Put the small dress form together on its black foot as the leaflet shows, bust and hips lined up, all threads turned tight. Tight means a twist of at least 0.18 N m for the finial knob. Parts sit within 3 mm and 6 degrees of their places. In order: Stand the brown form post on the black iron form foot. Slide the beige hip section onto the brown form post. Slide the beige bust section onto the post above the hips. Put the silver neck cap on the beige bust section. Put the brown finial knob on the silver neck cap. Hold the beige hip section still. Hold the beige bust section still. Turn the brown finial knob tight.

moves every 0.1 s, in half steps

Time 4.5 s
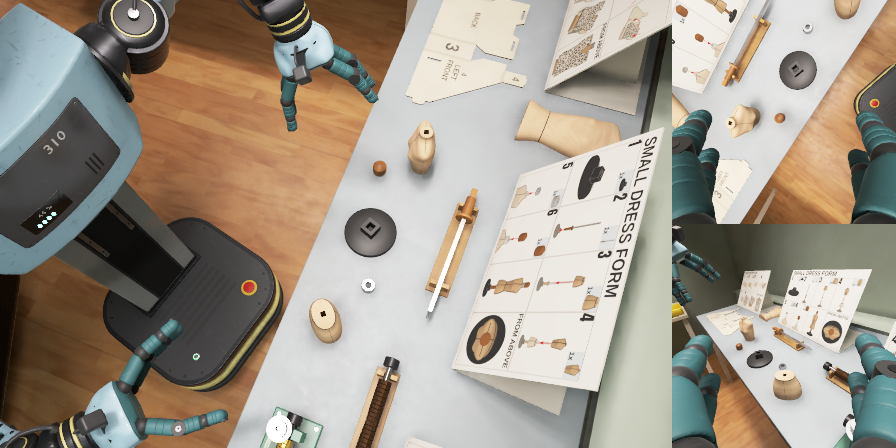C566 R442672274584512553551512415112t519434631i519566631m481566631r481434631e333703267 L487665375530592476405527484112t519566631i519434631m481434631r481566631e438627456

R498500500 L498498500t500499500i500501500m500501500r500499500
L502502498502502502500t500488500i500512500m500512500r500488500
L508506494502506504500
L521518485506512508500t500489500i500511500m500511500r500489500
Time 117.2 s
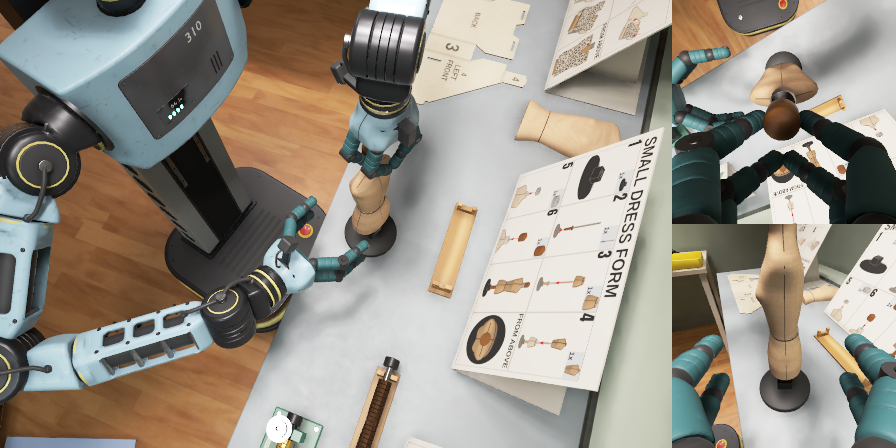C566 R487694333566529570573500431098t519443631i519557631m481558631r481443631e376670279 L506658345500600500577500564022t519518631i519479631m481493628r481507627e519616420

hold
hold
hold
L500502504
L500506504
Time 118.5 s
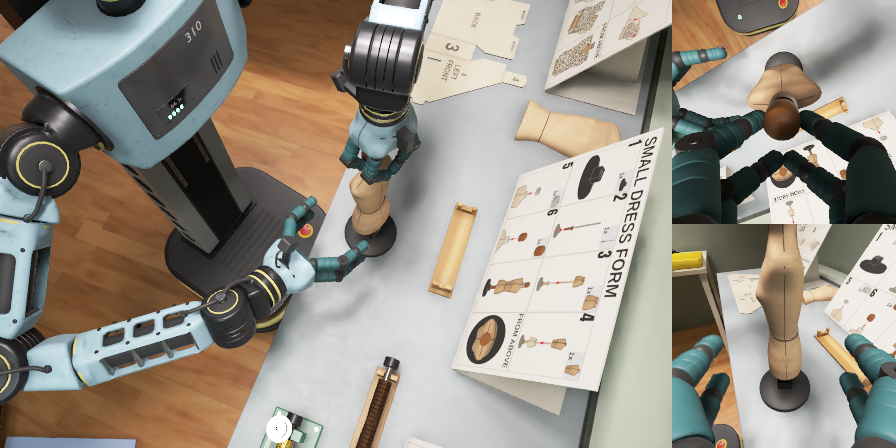C566 R487694333566529570573500431098t519443631i519557631m481558631r481443631e376670279 L506662345500600500577500564022t519518631i519479631m481493628r481507627e519617420

L498510502
hold
L498498502
L500498502
hold
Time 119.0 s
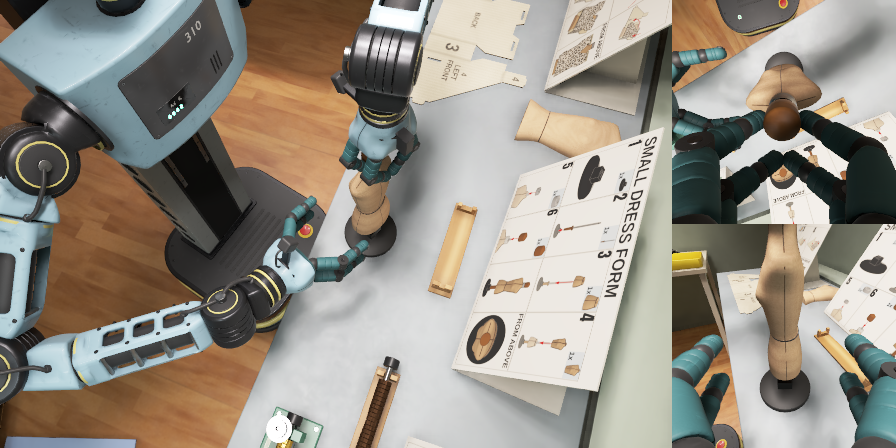C566 R487694333566529570573500431098t519443631i519557631m481558631r481443631e376670279 L506663345500600500577500564022t519518631i519479631m481493628r481507627e520618420

hold
hold
hold
R507502510t500502500i500498500m500497500r500501500 L498500504498500500500
R513506517t500504500i500495500m500495500r500504500 Lt500489497i500520493m500504498r500496498
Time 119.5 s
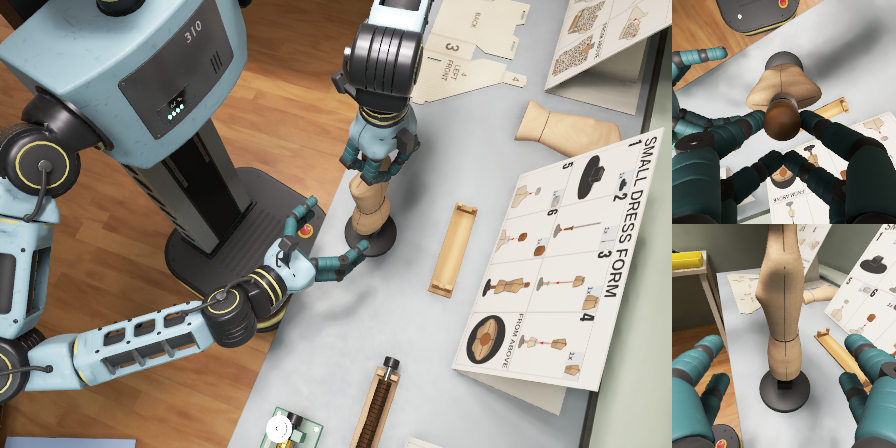C566 R488694333566529570573500431096t519444631i519556631m481557631r481443631e376670279 L506663345500600500577500564022t519518631i519479631m481493628r481507627e520618420

R526510529m500495500 L500502504i500520492m500505498
R532514536t500504500i500496500m500495500r500504500 Lr500495498
R534514540t500504500i500496500m500495500r500504500
R532514538498500500500t500504500i500495500m500495500r500504500
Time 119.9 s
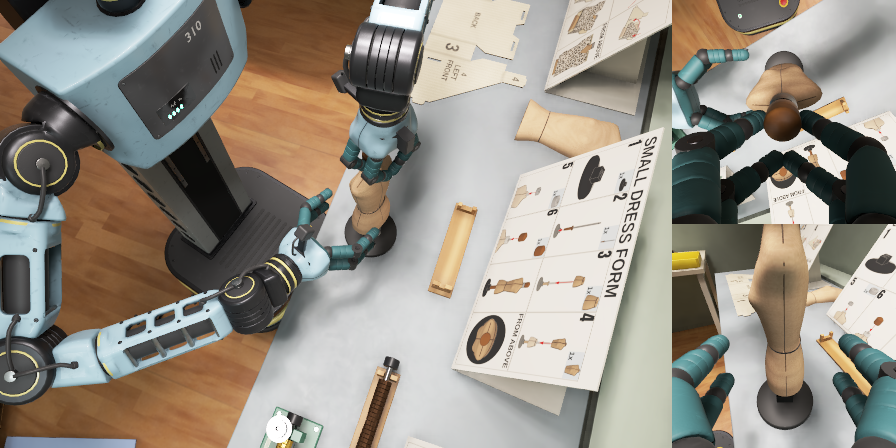C566 R493697339566529570573501431086t519449631i519551631m481551631r481448631e383674280 L506663345500600500577500564022t519518631i519480631m481493627r481506627e520618420

R528512535t500504500m500495500r500504500
R526510529t500504500i500495500m500495500r500504500
R522510527t500504500i500495500m500495500r500504500
R521508525t500504500i500495500m500495500r500504500
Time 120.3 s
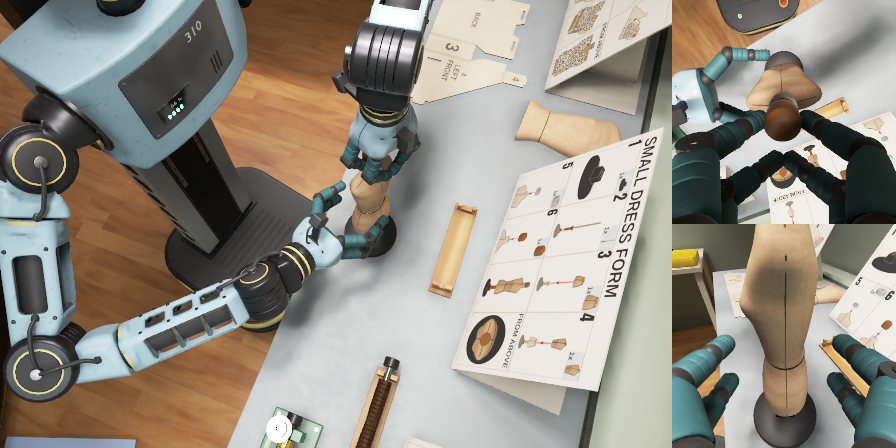C566 R498699344565529570573500432077t519453631i519546631m481546631r481452631e389677281 L506663346500600500577500564022t519518631i519480631m481493627r481506627e520618420

R521508525t500504500i500495500m500495500r500504500
R521508523t500504500i500495500m500495500r500504500
R517508521t500504500i500495500m500495500r500504500
R513506517t500504500i500495500m500495500r500504500
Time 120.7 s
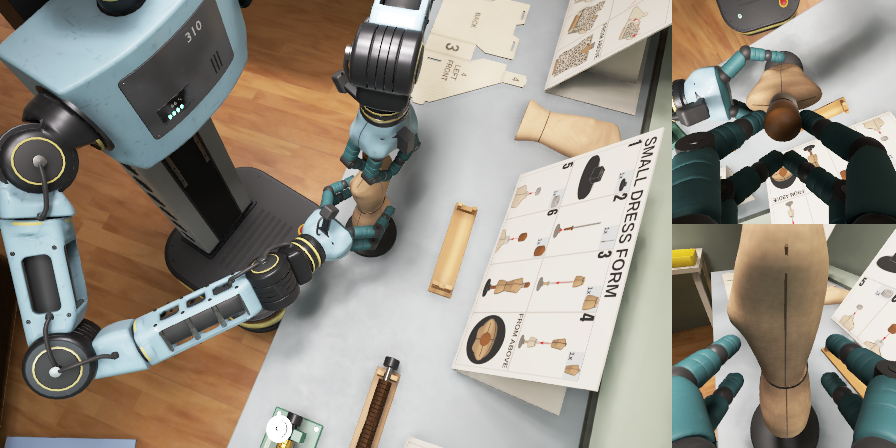C566 R501700348565529570573500431067t519458631i519541631m481540631r481456631e393679282 L506663346500600500577500564022t519518631i519480631m481493627r481506627e520618420

Rt500504500i500495500m500495500r500504500 L498500502
Rt500505500i500495500m500495500r500504500
Rt500505500i500495500m500495500r500504500
Rt500505500i500495500m500495500r500505500 L498500502500504500500
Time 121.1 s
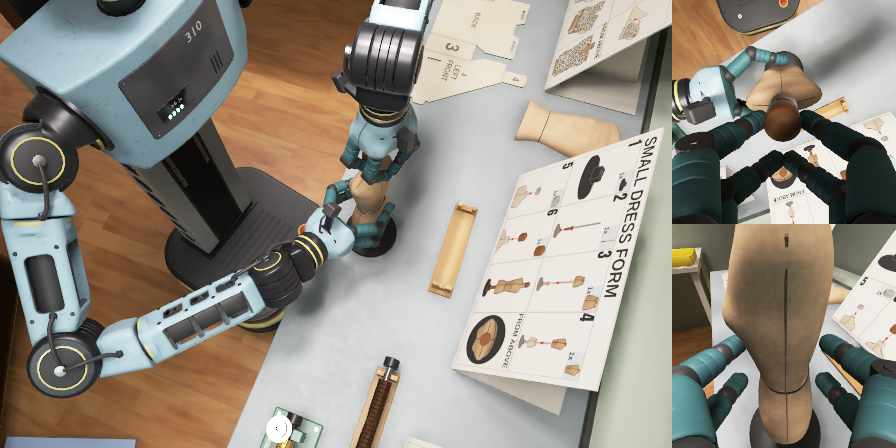C566 R502701348566529570573500431056t519463631i519536631m481535631r481460631e395679282 L506663346500600500577500564022t519518631i519480631m481493627r481506627e520618420

Rt500505500i500495500m500495500 L496500500500524500500
Rt500505500i500495500m500495500r500505500 L492500496500550500500
Rt500505500i500495500m500495500r500505500 L486500495498584500500
Rt500505500i500495500m500495500r500505500 L480500493498612500500
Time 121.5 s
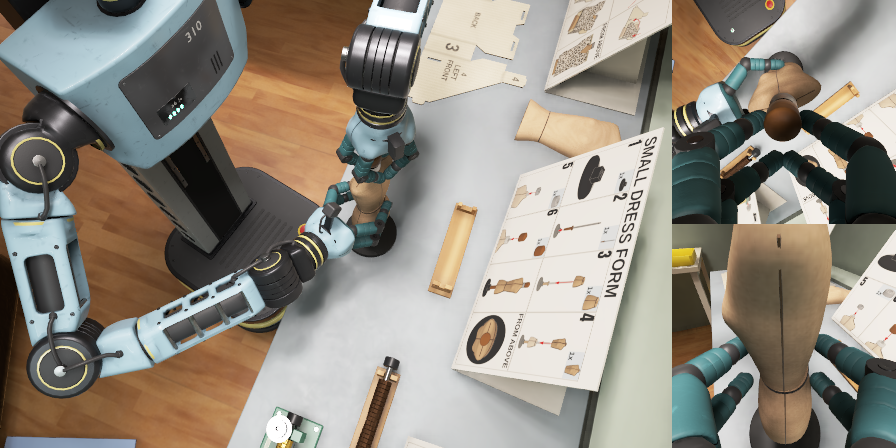C566 R502701348566530569573500431045t519469631i519530631m481530631r481465631e395679282 L505663345500600500594500535022t519518631i519480631m481493627r481506627e520619419

Rt500505500i500495500m500495500r500505500 L476500497500630500500
Rt500503500i500495500m500501500r500505500 L474502499500636498500
Rt500500499i500495500m500501500r500505500 L474500505500638498500
Ri500495500r500506500 L476502509500638500500
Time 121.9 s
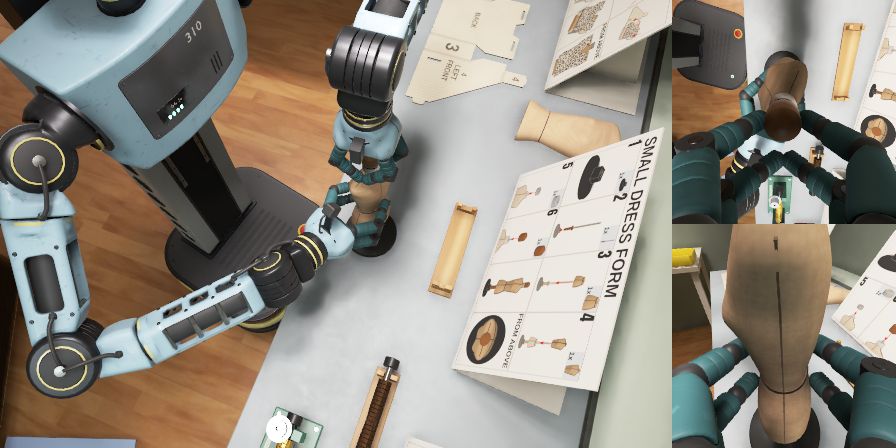C566 R502701348566530569573500431040t519471631i519527631m481530631r481470631e395679282 L501663344500600500590500456022t519518631i519480631m481493627r481506627e520622417

Ri500499500r500506500 L479500515500638500500
Rt500504500i500495499m500495499r500504499 L483500519500638500500
Rt500508499i500489497m500489498r500510498 L485500523500638500500
Rt500512498i500483495m500482496r500516496 L489502525500638500500
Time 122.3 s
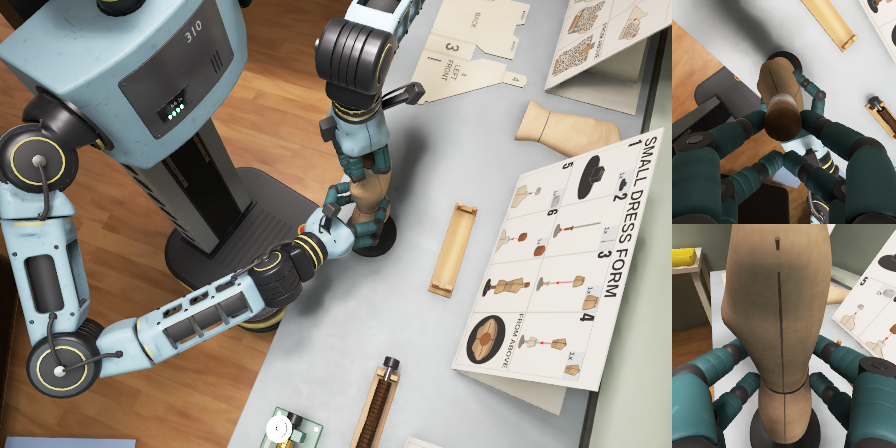C566 R502701348566530570573500431038t519471631i519525631m481529631r481472631e395679282 L498663347500600499529499404022t519518631i519480631m481493627r481506627e521625418

Rt500512497i500482494r500517495 L493502524500638500500e505498520
L499502526500638500500e505494524
Ri500483495 L505500526500638500500e505500522
L507500524500638500500e505502522
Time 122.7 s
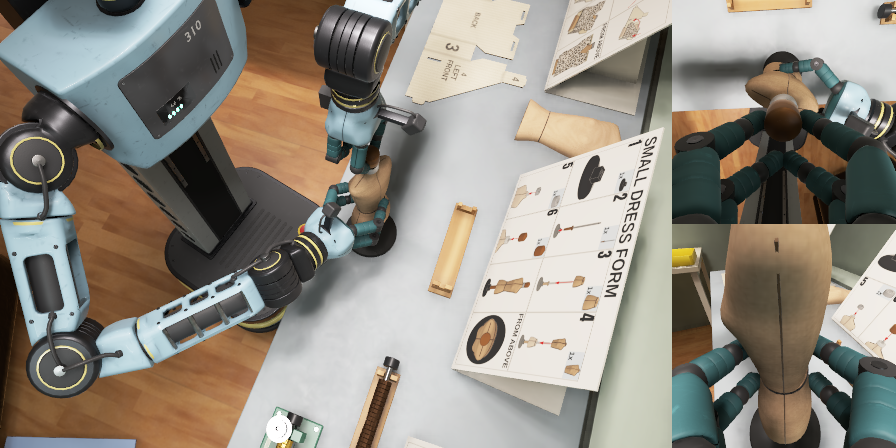C566 R502701348566529569573500431036t519472631i519525631m481528631r481472631e395679282 L498663351500600499449499414022t519518631i519480631m481493627r481506627e523625422

Rm500484496 L513500521500638500500e503498520
L515500517500638500500e505504518
L519502513500638500500e505510510
L521502509500640498500e503502510
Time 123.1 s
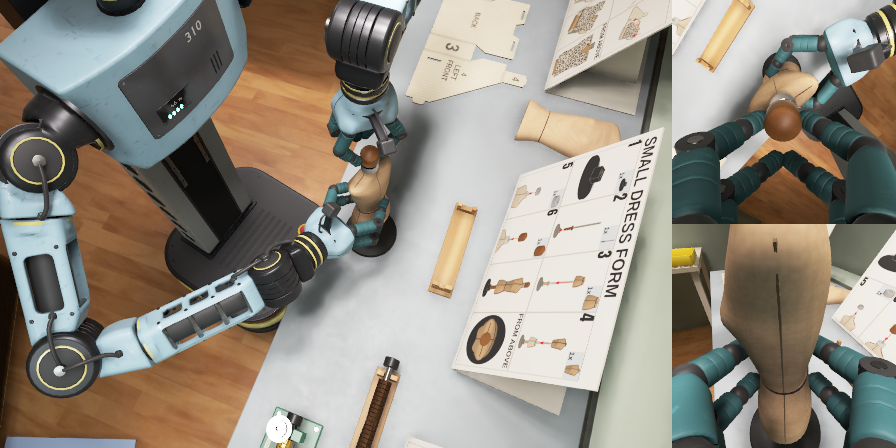C566 R502701348566530569573500431036t518472631i519525631m481528631r481472631e395679282 L500663354499600499405499469022t519518631i519480631m481493627r481506627e523626425

L522500505500640498500e500498508
L524500501500638498500e500502500
L522502495500638498500e502512494
L519502489500638498500e500502492
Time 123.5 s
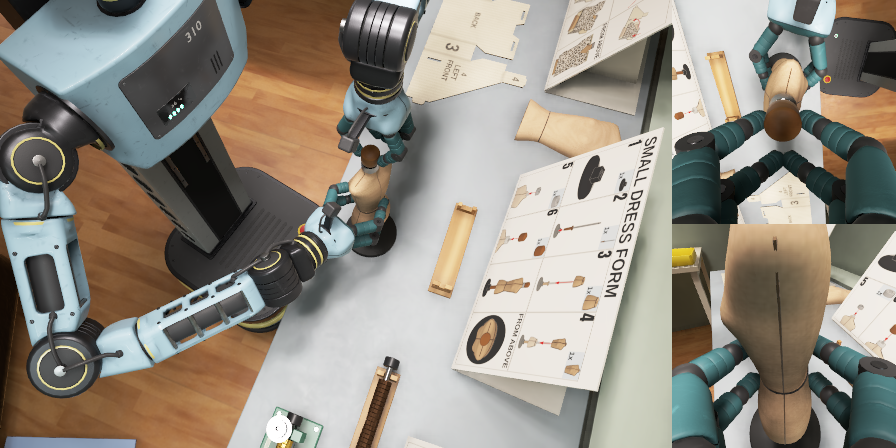C566 R502701348566530569573500431036t518472631i519525631m481528631r481472631e395679282 L505663354499600499419500558022t519518631i519480631m481493627r481506627e524626426

L515500485500640498500e497496488
L513500483500636498500e497500484
L509500485500616498500e497502484
L505500488500590498500e497504484
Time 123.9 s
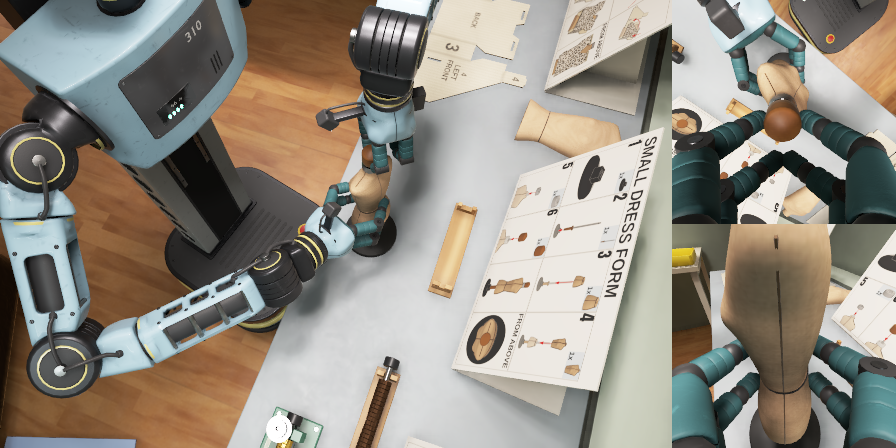C566 R502701348566530569573500431036t518472631i519525631m481528631r481472631e395679282 L508663351499600500482500598022t519518631i519480631m481493627r481506627e523626424

L502500494500554498500e500506492
hold
L498500500
hold
Lt499488496i500519493
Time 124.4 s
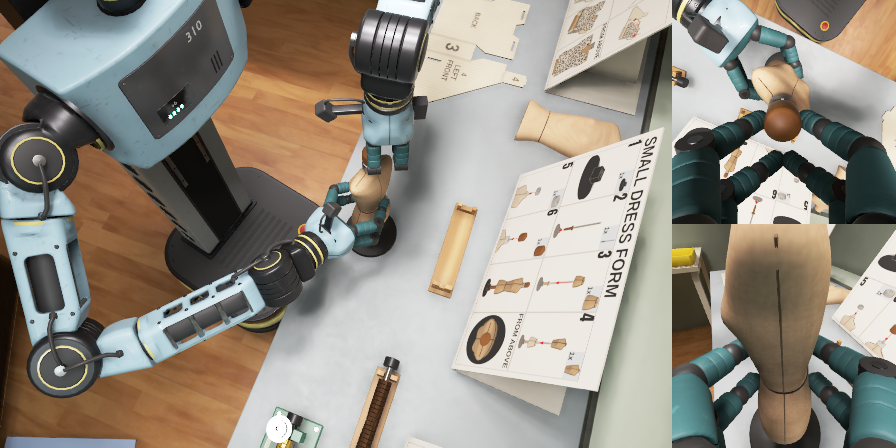C566 R502701348566530569573500431036t518472631i519525631m481528631r481472631e395679282 L508663350500600500498500600022t519518631i519480631m481493627r481506627e523627422

Lt499491497i500515495m500503498r500497498
L496500500t500497499i500505498m500501499r500499499
L494498500500496500500t501501500i500499500m500499500r500501500
L494498502500478500500t501504500i500497500m500497500r500503500
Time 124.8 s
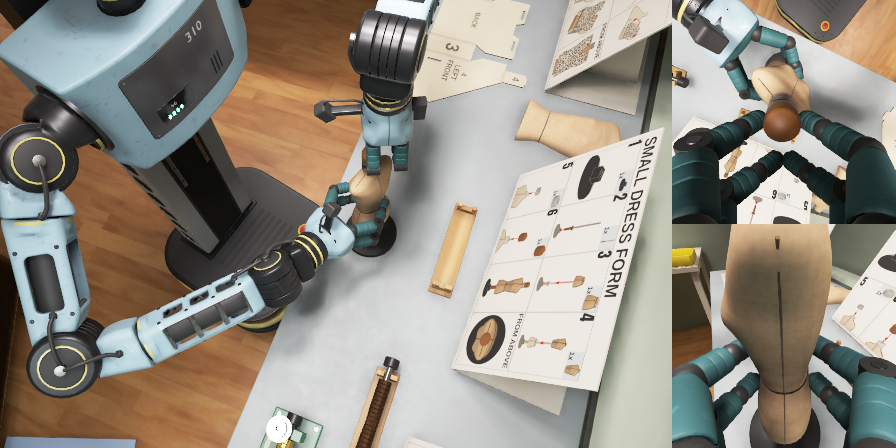C566 R502701348566530569573500431036t518472631i519525631m481528631r481472631e395679282 L507663350500600500498500600024t519518631i519478631m481492627r481506627e523627422

L494498508500454500500t500505500i500496500m500495501r500505501
L495498514500418500500t500511500i500490500m500485503r500516503
L493498518500390500500t499507500m500484503r500517503
L489498519500372500500i500496500m500486503r500515503e499482516
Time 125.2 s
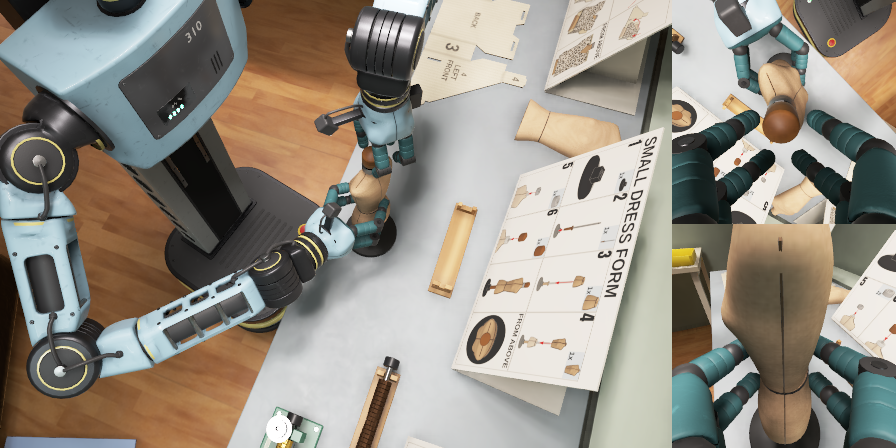C566 R502701348566530569573500431036t518472631i519525631m481528631r481472631e395679282 L507663351500600500458500591040t519527631i519471631m481482630r481518629e523626424

L485498517500368500500i500501500e497478514
L483498513500366500500i500503500m500495501r500505501
L481498511500366500500
L480500507500364500500
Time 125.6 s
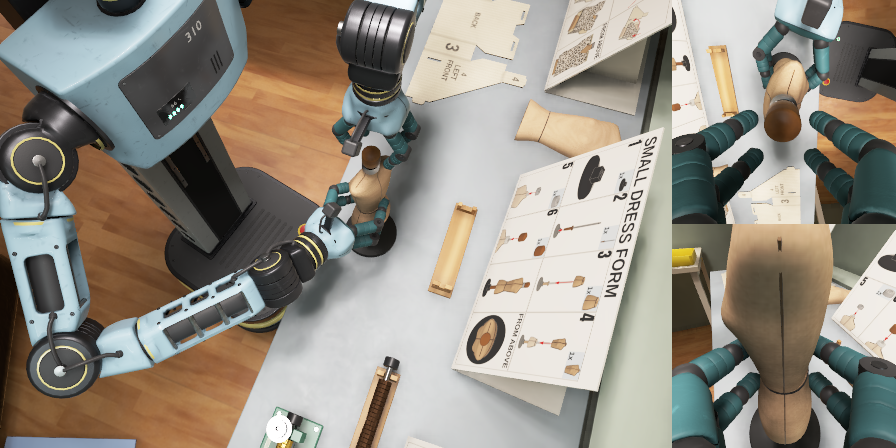C566 R502701348566530569573500431036t518472631i519525631m481528631r481472631e395679282 L504663353500600500409500542040t518528631i519471631m481474631r481526631e523622426

L478500503500364500500
L478500499500364500500r500501500e492476498
L478498495500366500500e490474495
L479498491498366500500e488472493
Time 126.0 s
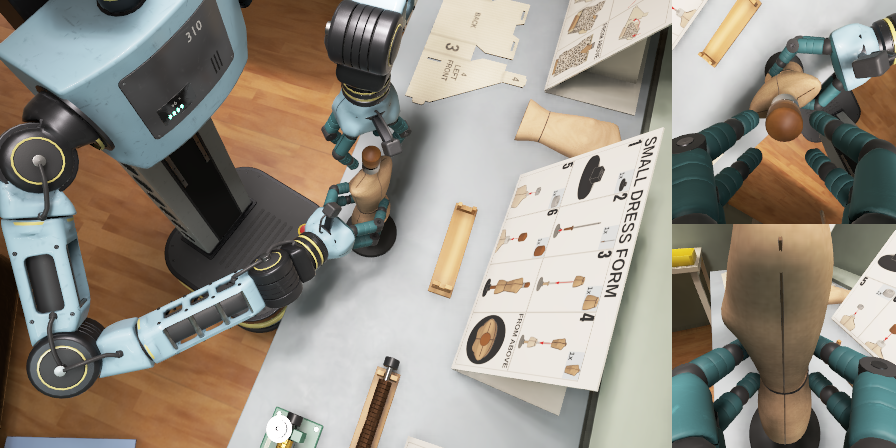C566 R502701348566530569573500431036t518472631i519525631m481528631r481472631e395679282 L501663353500600500411500454040t518528631i519472631m481473631r481527631e521619426

L483498487498366500500e487474489
L487498485498366500500e485472487
L491498482500366500500
L495500482500364500500
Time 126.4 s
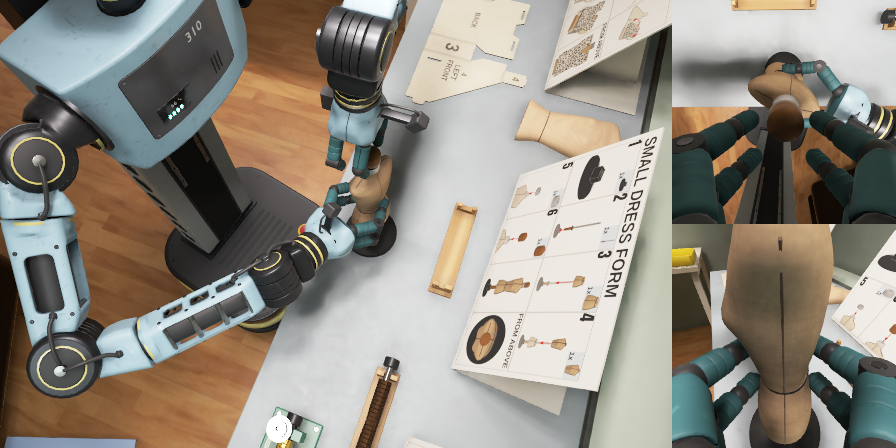C566 R502701348566530569573500431036t518472631i519525631m481528631r481472631e395679282 L498663351500600500471500404040t518528631i519472631m481473631r481527631e519614424

L499500482500364500500
L503498482500366500500
L507498484500366500500
L509498485498366500500e483474491
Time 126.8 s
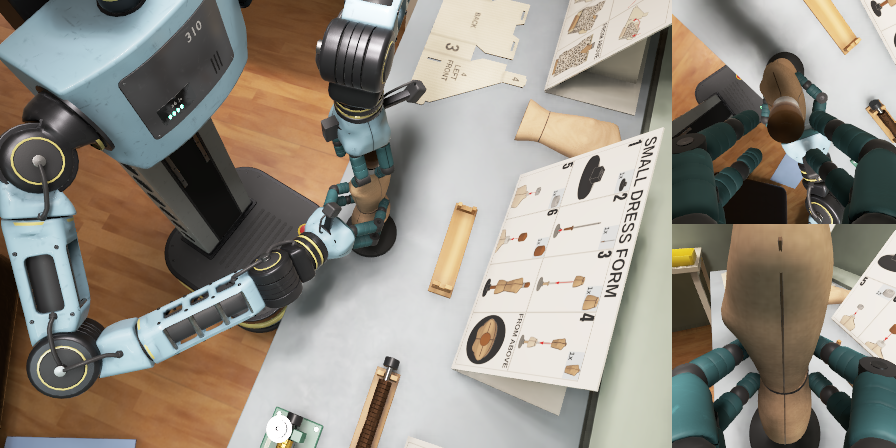C566 R502701348566530569573500431036t518472631i519525631m481528631r481472631e395679282 L499663347500600500550500413040t518528631i519472631m481473631r481527631e516610421

L513498489498366500500e482472495
L516498491500366500500
L518498495500366500500
L518500499500364500500
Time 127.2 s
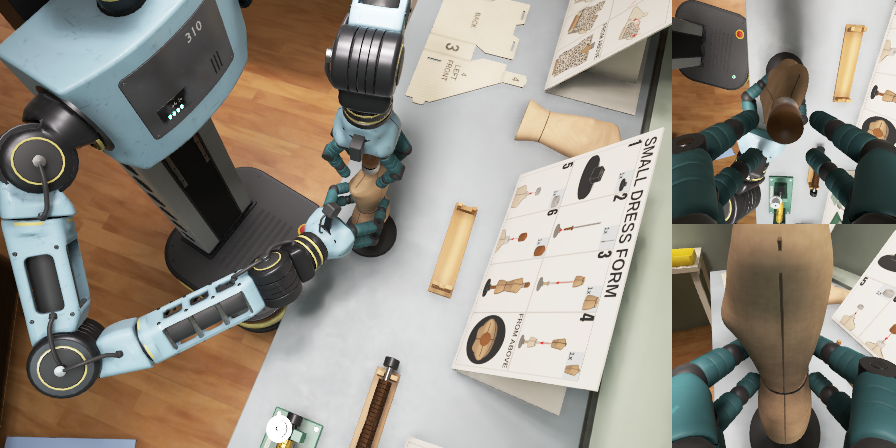C566 R502701348566530569573500431036t518472631i519525631m481528631r481472631e395679282 L502663345500600500597500476040t518528631i519472631m481473631r481527631e513606421

L518500503500364500500
L518500507500366500500
L517498511500370500500
L515498511500388498500e482474507
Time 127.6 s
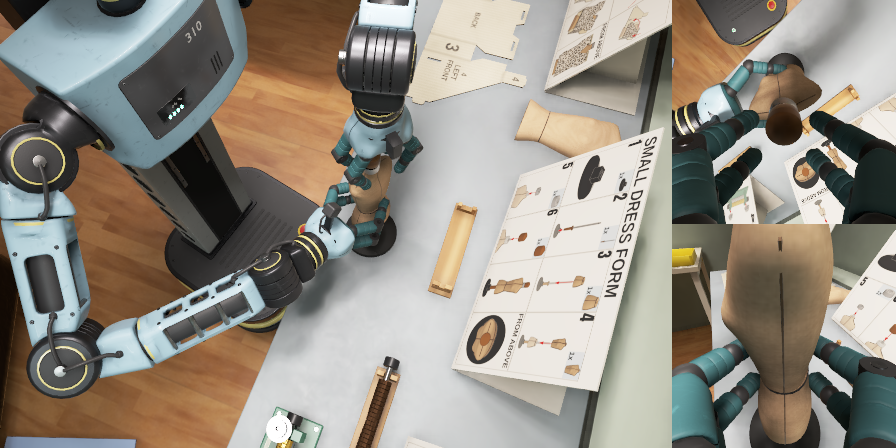C566 R502701348566530570573500431036t518472631i519525631m481528631r481472631e395679282 L505663346500600500585500553040t518528631i519472631m481473631r481527631e511602422

L509498512500412500500
L504498508500448500500
L500498506500476500500
L500500502
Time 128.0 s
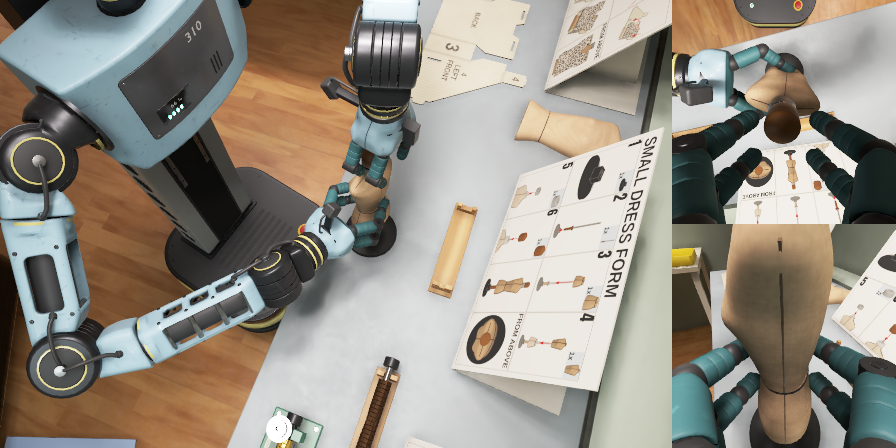C566 R502701348566530569573500431036t518472631i519525631m481528631r481472631e395679282 L506663347500600500557500582040t518528631i519472631m481473631r481527631e509599423

hold
hold
hold
L498498504t500493500i500506500m500506500r500494500
Lt500487500i500512500m500512500r500488500
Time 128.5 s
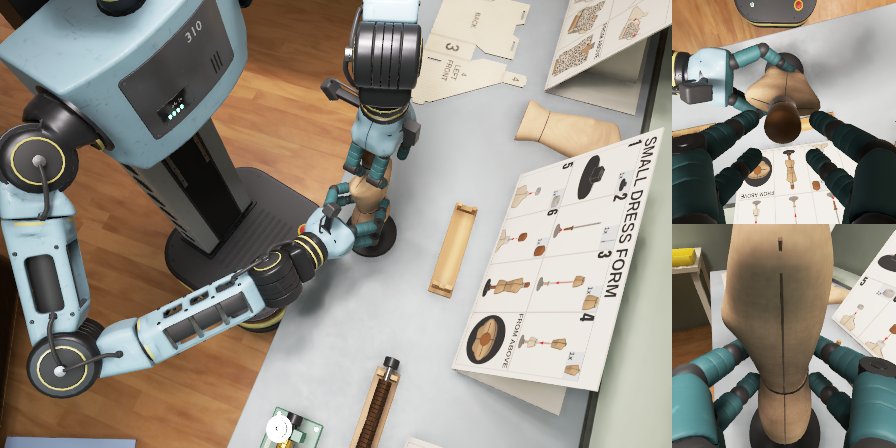C566 R502701348566530569573500431036t518472631i519525631m481528631r481472631e395679282 L506663347500600500557500582038t518527631i519473631m481473631r481527631e509599423

Li500512500m500512500r500488500
L498498502500504500500t500497499i500505499m500505499r500495499
L496498500500522500500t500496497i500509496m500507497r500493497
L494498496500546500500t500492496i500516494m500511495r500489495
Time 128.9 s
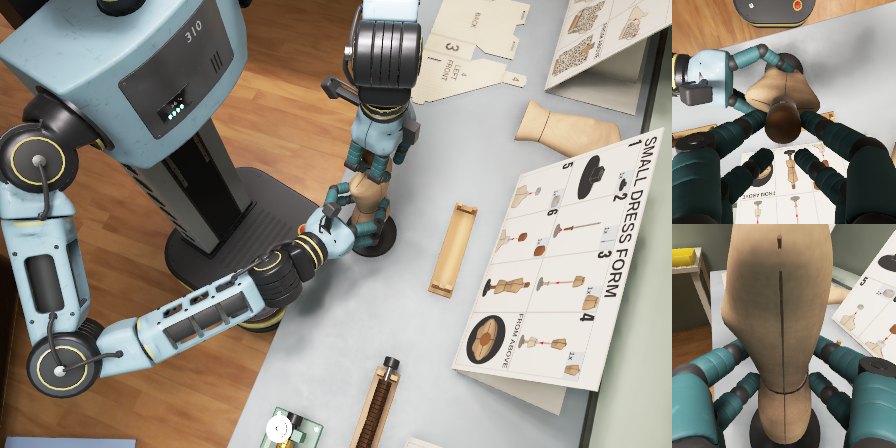C566 R502701348566530569573500431036t518472631i519525631m481528631r481472631e395679282 L506663347500600500558500581025t518520632i519479632m481483631r481517631e509599423

L488498495500580500500t500490496i500516494m500512495r500488495
L486498493500606500500t500489497i500517494m500511496r500490496
L482498495500624500500t500488497
L480498497500630500500m500504499
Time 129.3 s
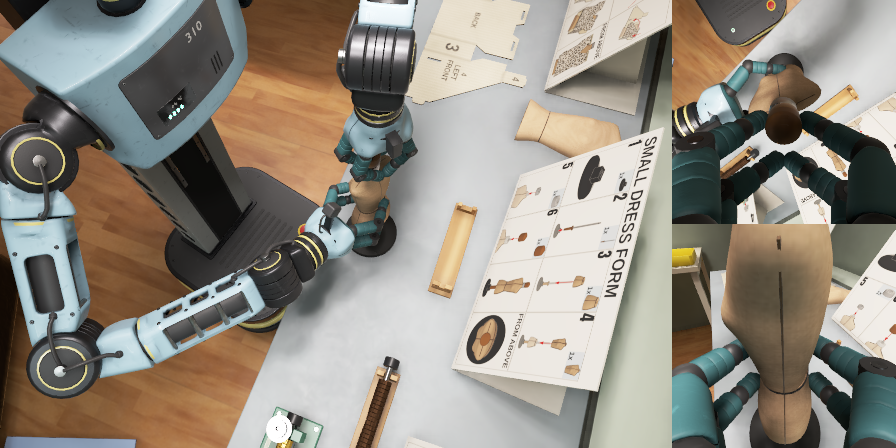C566 R502701348566530569573500431036t518472631i519525631m481528631r481472631e395679282 L505663346500600500589500545022t518519631i519480631m481494627r481507626e512603422

L478498501500630500500i500517494r500497499
L478498503500630500500e512520495
L478498507500630500500e512518499
L481498511500632500500e512520501
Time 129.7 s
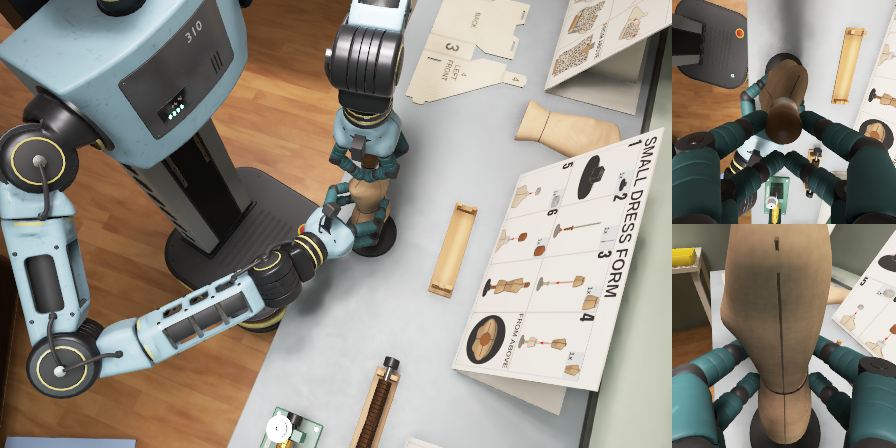C566 R502701348566530569573500431036t518472631i519525631m481528631r481472631e395679282 L501663345500600500592500460022t518519631i519480631m481494627r481507627e514606421

L483498515500632500500e516524505
L485500519500632500500e516524507
L489500521500630500500
L493500522500630500500
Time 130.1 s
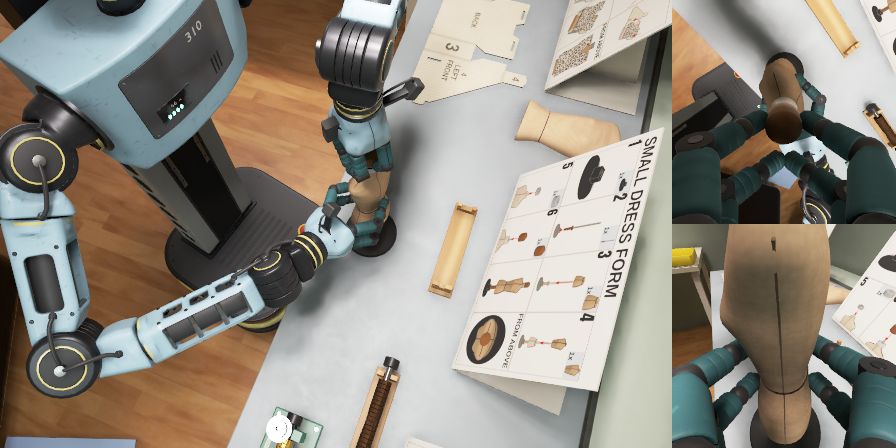C566 R502701348566530570573500431036t518472631i519525631m481528631r481472631e395679282 L498663348500600500536500407022t519519631i519481631m481494627r481507627e517610422

L497498522500630500500
L501498522500630500500
L505498522502630500500
L507500520502632500500e511522511
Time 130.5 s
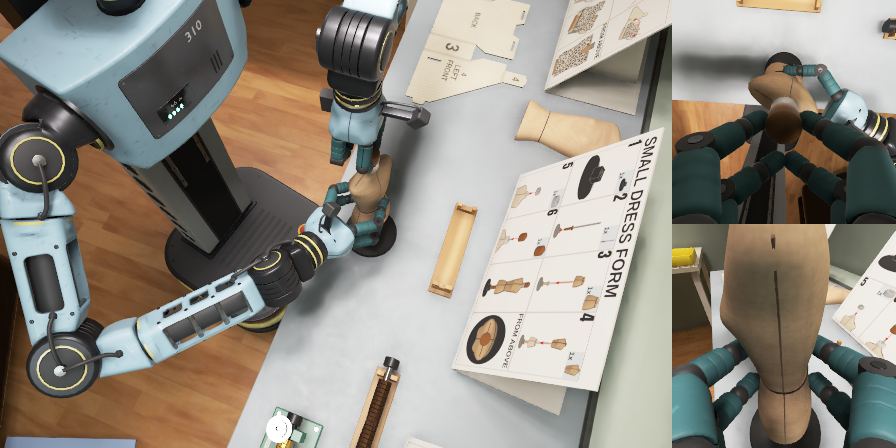C566 R502701349566530570573500431036t518472631i519524631m481528631r481472631e395679282 L499663351500600500460500408022t519519631i519480631m481494627r481507627e520616425

L511500517502632500500
L513500513500632500500
L517498511500630500500
L518498507500630500500
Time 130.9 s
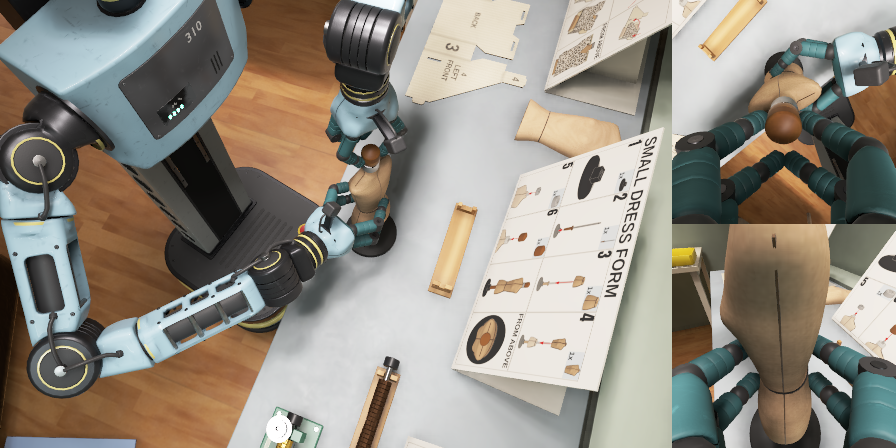C566 R502701349566530569573500431036t518472631i519524631m481528631r481472631e395679282 L501663353500600500411500455022t519519631i519480631m481494627r481507627e522620426

Rt500510498 L518500505500630500500e508522502
L518500501500632500500e506518498
L516500495500632500500e504516494
L516500491500632500500e503518490
